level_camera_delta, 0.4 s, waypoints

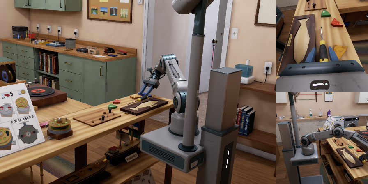R 68 605 2077, -50 65 -57, -75 0 66, 42. Base. Camera 658, 1 28 96, 100 -4 0

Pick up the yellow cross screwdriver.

R497531503 B500500500
